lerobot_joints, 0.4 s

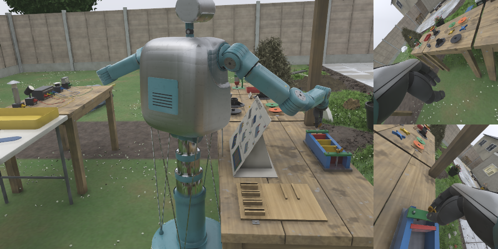R joints 26 47 -14 74 58 -54 -15, 533 -456 106, 1 1 -100, 99 16 1, 10, tips 16 33 124, 21 57 126, 4 58 125. L joints -47 53 62 131 71 -70 7, 302 479 268, -1 1 -100, -100 0 1, 24, tips 15 -27 124, 21 -66 125, 4 -66 125. Torso joints 370. Base. Camera -1071 -901 655, 72 61 -32, 63 -77 -4
{"right_j1.pos": 26.5, "right_j2.pos": 46.9, "right_j3.pos": -14.1, "right_j4.pos": 73.8, "right_j5.pos": 57.7, "right_j6.pos": -54.1, "right_j7.pos": -14.7, "right_grip.pos": 10, "right_thumb_x.pos": 16.1, "right_thumb_y.pos": 33.0, "right_thumb_z.pos": 124.4, "right_index_x.pos": 21.3, "right_index_y.pos": 56.8, "right_index_z.pos": 125.5, "right_middle_x.pos": 4.4, "right_middle_y.pos": 58.4, "right_middle_z.pos": 125.0, "left_j1.pos": -47.3, "left_j2.pos": 52.6, "left_j3.pos": 62.0, "left_j4.pos": 130.5, "left_j5.pos": 70.7, "left_j6.pos": -70.5, "left_j7.pos": 6.7, "left_grip.pos": 25, "left_thumb_x.pos": 14.9, "left_thumb_y.pos": -26.9, "left_thumb_z.pos": 123.9, "left_index_x.pos": 21.0, "left_index_y.pos": -66.2, "left_index_z.pos": 125.3, "left_middle_x.pos": 4.1, "left_middle_y.pos": -66.3, "left_middle_z.pos": 125.1, "t1.pos": 369.8, "forward.pos": 0.0, "left.pos": 0.0, "turn_left.pos": 0.0}

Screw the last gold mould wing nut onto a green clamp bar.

{"right_j1.pos": 31.2, "right_j2.pos": 54.5, "right_j3.pos": -29.3, "right_j4.pos": 73.9, "right_j5.pos": 65.2, "right_j6.pos": -46.4, "right_j7.pos": -9.2, "right_grip.pos": 0, "right_thumb_x.pos": 17.0, "right_thumb_y.pos": 42.5, "right_thumb_z.pos": 121.9, "right_index_x.pos": 20.7, "right_index_y.pos": 50.1, "right_index_z.pos": 123.3, "right_middle_x.pos": 4.6, "right_middle_y.pos": 54.8, "right_middle_z.pos": 123.4, "left_j1.pos": -47.3, "left_j2.pos": 52.6, "left_j3.pos": 62.0, "left_j4.pos": 130.5, "left_j5.pos": 70.7, "left_j6.pos": -70.5, "left_j7.pos": 6.7, "left_grip.pos": 26, "left_thumb_x.pos": 14.7, "left_thumb_y.pos": -26.8, "left_thumb_z.pos": 123.9, "left_index_x.pos": 21.0, "left_index_y.pos": -66.0, "left_index_z.pos": 125.2, "left_middle_x.pos": 4.0, "left_middle_y.pos": -66.2, "left_middle_z.pos": 125.2, "t1.pos": 369.8, "forward.pos": 0.0, "left.pos": 0.1, "turn_left.pos": 0.0}
